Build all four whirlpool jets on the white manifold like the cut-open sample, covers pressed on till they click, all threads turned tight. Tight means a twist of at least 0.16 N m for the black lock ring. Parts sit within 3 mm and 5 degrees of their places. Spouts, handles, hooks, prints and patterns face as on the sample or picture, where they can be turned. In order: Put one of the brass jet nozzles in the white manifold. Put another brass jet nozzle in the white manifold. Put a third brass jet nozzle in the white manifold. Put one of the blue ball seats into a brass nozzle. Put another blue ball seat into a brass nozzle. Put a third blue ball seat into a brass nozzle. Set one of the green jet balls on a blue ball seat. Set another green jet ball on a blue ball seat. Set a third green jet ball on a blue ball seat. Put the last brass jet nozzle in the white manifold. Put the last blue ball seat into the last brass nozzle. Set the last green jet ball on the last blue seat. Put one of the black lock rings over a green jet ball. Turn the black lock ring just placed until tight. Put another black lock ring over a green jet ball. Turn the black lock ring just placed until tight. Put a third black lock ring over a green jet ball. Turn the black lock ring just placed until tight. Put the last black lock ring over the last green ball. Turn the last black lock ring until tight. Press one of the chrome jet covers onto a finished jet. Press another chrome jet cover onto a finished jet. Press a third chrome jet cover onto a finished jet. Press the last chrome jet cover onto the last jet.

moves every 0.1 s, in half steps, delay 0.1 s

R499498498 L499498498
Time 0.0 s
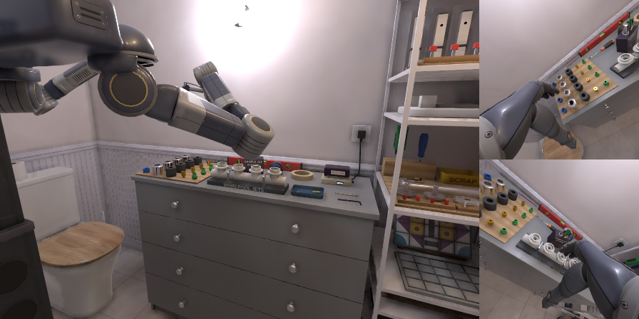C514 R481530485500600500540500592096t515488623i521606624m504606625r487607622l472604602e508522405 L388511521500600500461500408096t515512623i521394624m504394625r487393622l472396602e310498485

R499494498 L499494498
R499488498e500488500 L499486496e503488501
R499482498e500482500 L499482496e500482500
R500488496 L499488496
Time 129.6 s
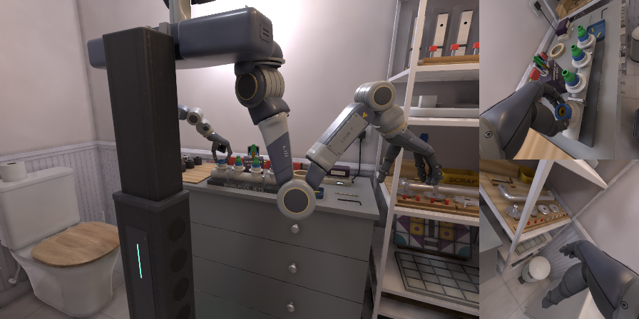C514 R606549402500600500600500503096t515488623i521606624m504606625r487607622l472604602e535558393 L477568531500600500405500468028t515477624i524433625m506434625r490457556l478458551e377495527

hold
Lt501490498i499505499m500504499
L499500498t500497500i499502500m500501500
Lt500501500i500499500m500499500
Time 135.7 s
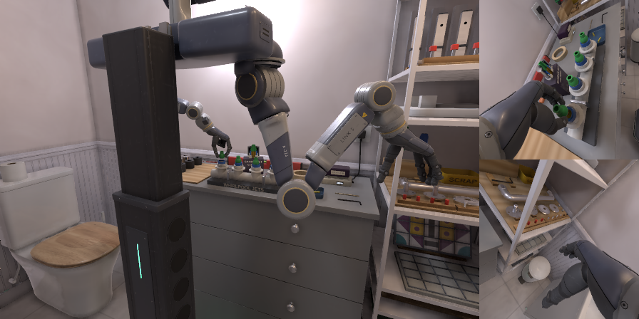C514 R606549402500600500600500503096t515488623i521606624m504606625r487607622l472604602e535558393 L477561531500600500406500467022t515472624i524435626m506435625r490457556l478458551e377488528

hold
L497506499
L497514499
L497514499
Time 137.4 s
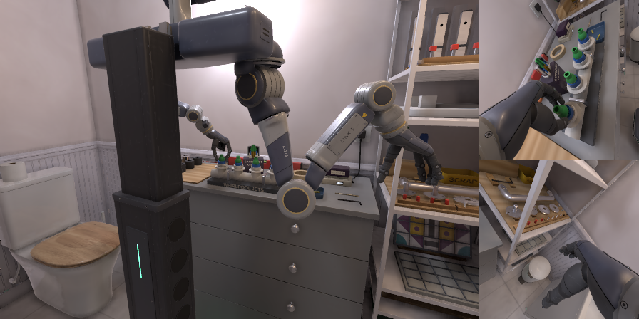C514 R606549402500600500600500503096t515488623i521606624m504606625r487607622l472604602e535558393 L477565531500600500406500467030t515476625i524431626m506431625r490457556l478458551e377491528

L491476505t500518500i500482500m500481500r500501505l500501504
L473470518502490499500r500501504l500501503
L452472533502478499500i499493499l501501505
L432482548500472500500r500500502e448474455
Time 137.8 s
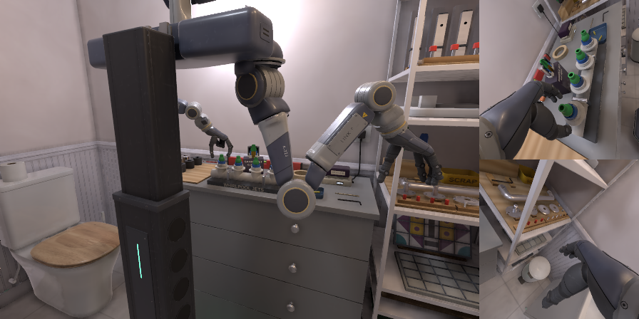C514 R606549402499600500600501503096t515488623i521606624m504606625r487607622l472604602e535558393 L473560535500600500408500462066t515493625i524412626m506412625r490459561l478460555e372486523

L419494552500472500500r500500502l501500504e449476448
L412506552500472500500r500500502l500500502e451486444
L409512546500474500500r500500502e455492442
L407516538500474500500r500500502e452496437
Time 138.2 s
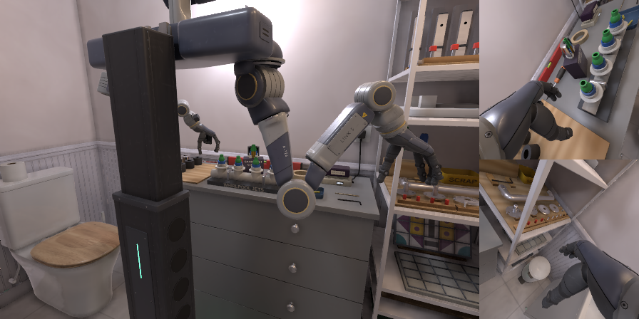C514 R606549402500600500600500503096t515488623i521606624m504606625r487607622l472604602e535558393 L455560546500600500418500443069t515495625i523411625m506411625r490459564l479461559e360482511

L405518530500472500500e459500438
L404522519500472500500e462504434
L403526513500474500500r500500501e467506434
L404530506500474500500e471508434
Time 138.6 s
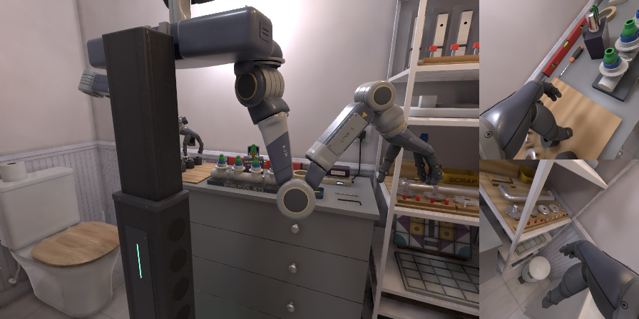C514 R606549402500600500600500503096t515488623i521606624m504606625r487607622l472604602e535558393 L434564552501600500432500427069t515495625i523411625m506411625r490459565l479461559e352483496

L406532501501472502500e477512438
L416536498501472502500e477524438
L430536495500474500500
L453530495500474500500
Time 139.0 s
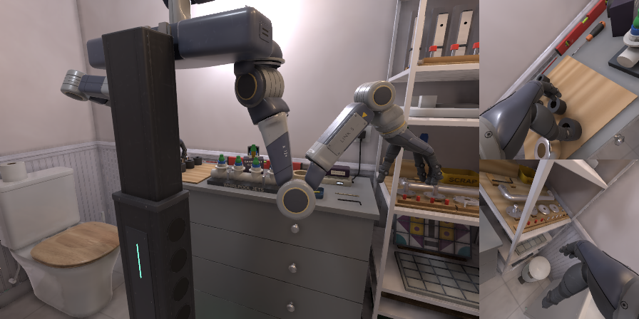C514 R606549402500600500600500503096t515488623i521606624m504606625r487607622l472604602e535558393 L416571553500600500446500416069t515495625i523411625m506411625r490459566l479461559e348486485

L474522497500474500500
L490512498501484502500
hold
hold
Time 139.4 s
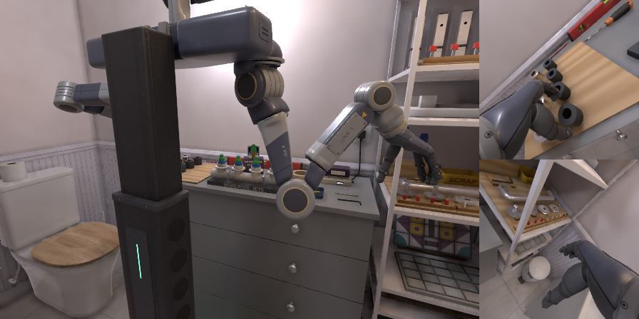C514 R606549402500600500600500503096t515488623i521606624m504606625r487607622l472604602e535558393 L409576552500600500461500408069t515495625i523411625m506411625r490459566l479461559e346496477

L502498499
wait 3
L501498497
hold
hold
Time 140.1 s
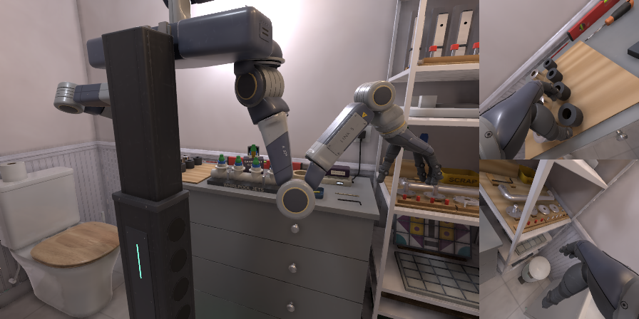C514 R606549402500600500600500503096t515488623i521606624m504606625r487607622l472604602e535558393 L410576552500600500461500408069t515495625i523411625m506411625r490459566l479461559e346496477

hold
L501514497t500497499i500506500m500505500e499496507
L501526497e500496513
L499528498t500496500i500506500m500505500
L499528498t500495500i500505500m500505500
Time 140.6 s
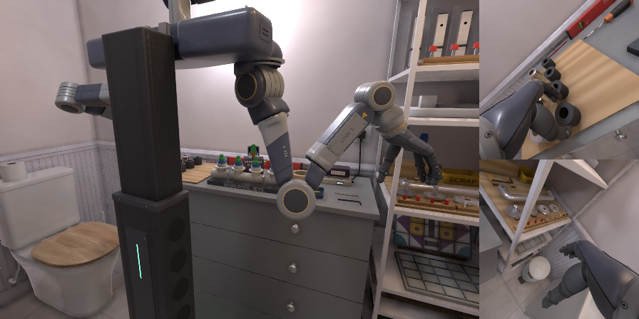C514 R606549402500600500600500503096t515488623i521606624m504606625r487607622l472604602e535558393 L410581552500600500461500408060t515492624i523417625m506416625r490459566l479461559e347497479

L499522498t500494500i500505500m500505500
L497514499i500505500m500505500
L499506498t500496500i500505500m500505500
Lt500496500i500505500m500505500
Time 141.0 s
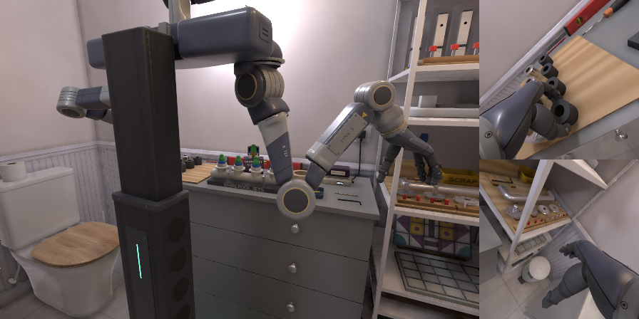C514 R606548402500600500600500503096t515488623i521606624m504606625r487607622l472604602e535558393 L410584552500600500461500408050t515486624i523422625m506421625r490459566l479461559e347500479

Lt500501500i500499500m500505500
Lt500499500i500499500m500501500
Lt500493500i500502500m500502499r500500499l500500499
L501498497t501486499i500506500m500504499r500500497l501500498
L504490496499498498500t501484498i500507499m500506498l501499497
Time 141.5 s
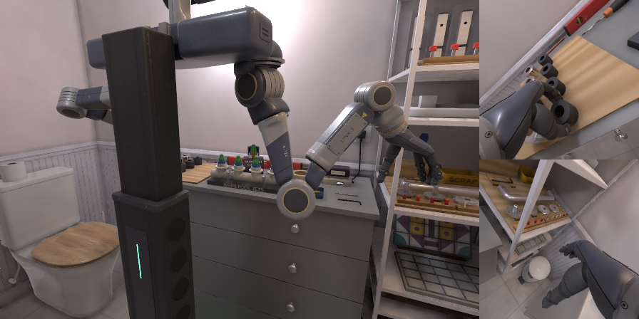C514 R606549402500600500600500503096t515488623i521606624m504606625r487607622l472604602e535558393 L410584552500600500461500408048t515486624i524423625m506424625r490459566l478461559e347501479

L513478491t501486498i499507499m500507498r500500497
L535464480500498500500t501485498i499509499m500509498r500500497l501500497e500486509
L554456470501496502500r500500497l500500498e502478526
L571452464500496500500r500500497l500500498e506492533
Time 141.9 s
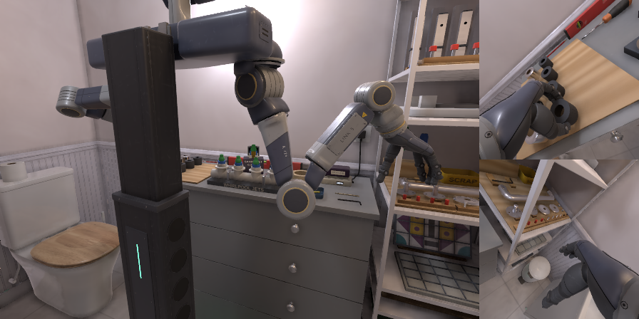C514 R606548402500600500600500503096t515488623i521606624m504606625r487607622l472604602e535559393 L415578549500600500463500407045t515484624i524424625m506425625r490459561l479461555e347498481

L580452459500496500500r500500497l500500498e509518536
L584456457500496500500e518536549
L586458457500496500500r500499498l500499498e531542570
L586460457500496500500e543544586
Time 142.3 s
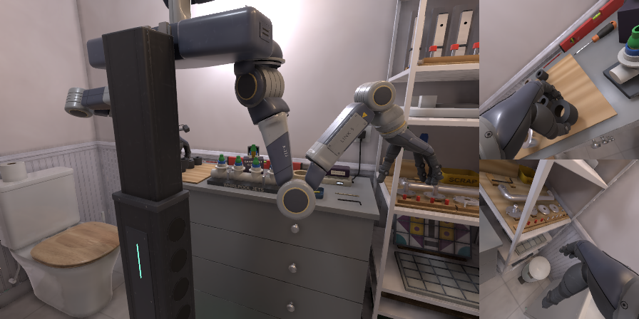C514 R606549402500600500600500503096t515488623i521606624m504606625r487607622l472604602e535559393 L433568540500600500466500406045t515485625i524425626m506425625r490460558l479461553e351504492

L586460457500494500500e560548600
L586462457m500507498r499499499l500499499e583546610
L586466457498496501500e605542615
L586466457498496501500e627538608
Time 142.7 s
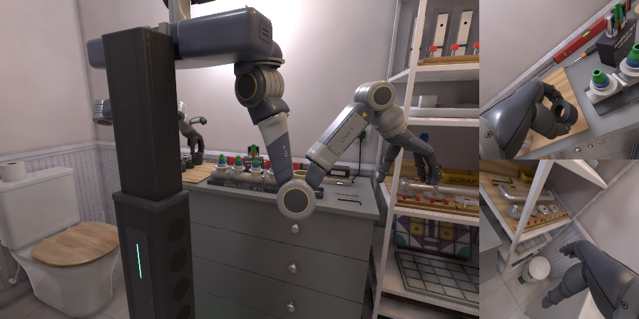C514 R606549402500600500600500503096t515488623i521606624m504606625r487607622l472604602e535559393 L453560531500600501469501405045t515485625i524425626m506425625r490458557l478459552e369514516

L587466456500496500500r500499499e645530597
L587468456500496500500e657504584
L588470453498496501500e661466575
L588470453501496502500e662430563
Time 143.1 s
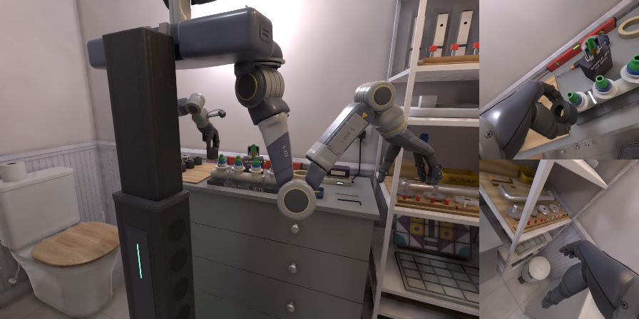C514 R606549402500600500600500503096t515488623i521606624m504606625r487607622l472604602e535558393 L472552521500600500473500404045t515485625i524425626m506425625r490457556l478459551e403515535

L588470453500496500500e654420538
L589472455500496500500e642418515
L590474457500496500500e632416496
L591476458e619414482
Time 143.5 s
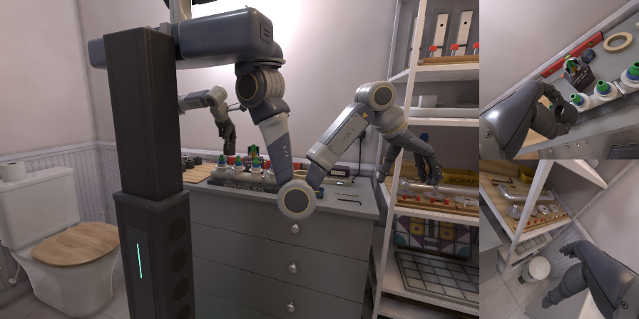C514 R606549402500600500600500503096t515488623i521606624m504606625r487607622l472604602e535559393 L490547513500600500476500403045t515485625i524425626m506425625r490457556l478459551e428501540

L592478460499498498500e606414466
L594482464499496498500e594420459
L595486470499496498500e584444453
L596494481499496498500e575478453
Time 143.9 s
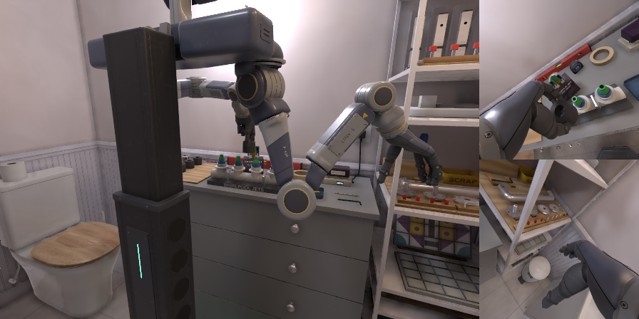C514 R606549402500600500600500503096t515488623i521606624m504606625r487607622l472604602e535558393 L514542504500600500480500402045t515485625i524425626m506425625r490457556l478459551e457480531

L592508491500496500500e566508458
L578522508500496500500e547522469
L558532522501496497500e529524481
L531530527501496497500e513516491
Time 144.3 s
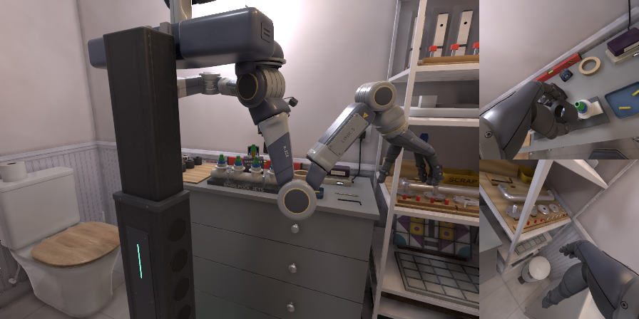C514 R607549402499600500600501503096t515488623i521606624m504606625r487607622l472604602e535558393 L534545503499600500483500401045t515485625i524425626m506425625r490457556l478459551e469482523

L511524521e505514497
L501512511
hold
hold
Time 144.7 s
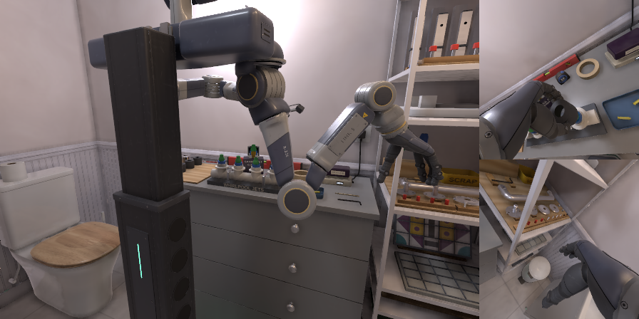C514 R606549402500600500600500503096t515488623i521606624m504606625r487607622l472604602e535559393 L538549507500600500484500401045t515485625i524425626m506425625r490457556l478459551e469484523

hold
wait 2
L494500501
hold
hold
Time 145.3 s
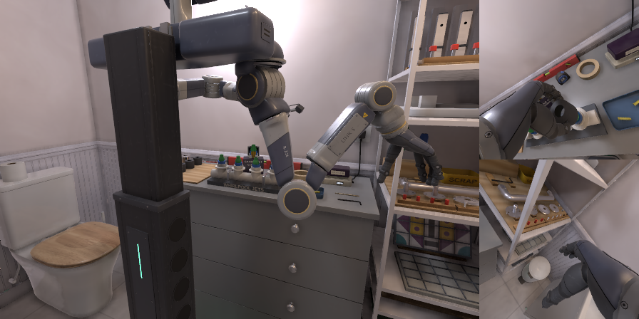C514 R606549402499600500600501503096t515488623i521606624m504606625r487607622l472604602e535559393 L537549507500600500484500401045t515485625i524425626m506425625r490457556l478459551e469484523

hold
L496512497
L497528499
L497538499
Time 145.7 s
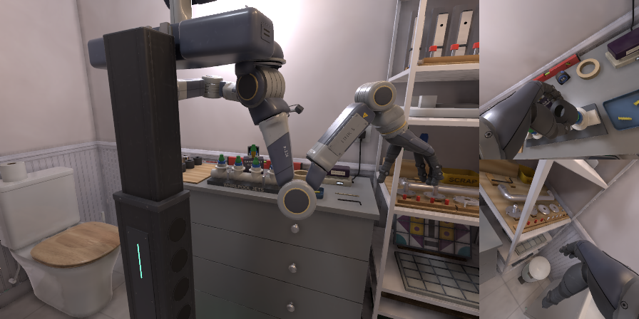C514 R606549402499600500600501503096t515488623i521606624m504606625r487607622l472604602e535559393 L537551507500600500484500401045t515485625i524425626m506425625r490457556l478459551e469486523

L497540499
L497536499
L497530499e504512496
L496524500
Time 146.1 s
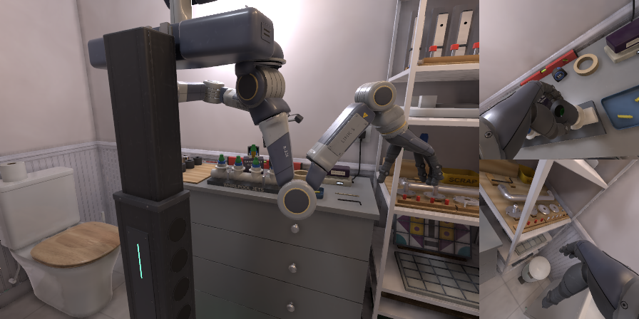C514 R606549402499600500600501503096t515488623i521606624m504606625r487607622l472604602e535559393 L537560507500600500484500401045t515485625i524425626m506425625r490457556l478459551e470491523

L496516500
L497514499
L497510499
L497504499500510500500
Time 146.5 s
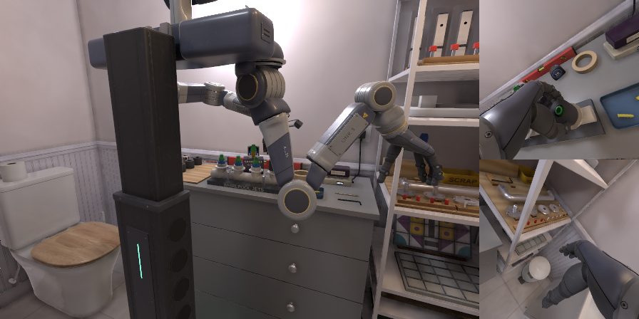C514 R606549402500600500600500503096t515488623i521606624m504606625r487607622l472604602e535559393 L537564507500600500484500401045t515485625i524425626m506425625r490457556l478459551e470492523

L496504497500526500500
L497504499500548500500e470486524
L497504499500568500500
L497504499500586500500e435484544
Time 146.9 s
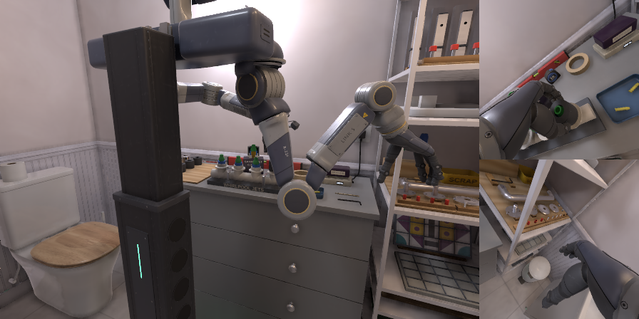C514 R606549402499600500600501503096t515488623i521606624m504606625r487607622l472604602e535558393 L537564507500600500459500409045t515485625i524425626m506425625r490457556l478459551e463490528

Re503502501 L496504497498600501500e426480544
L496504497500604500500
L496504496500600500500e438474527
Re502498499 L496504496500584500500e462464513
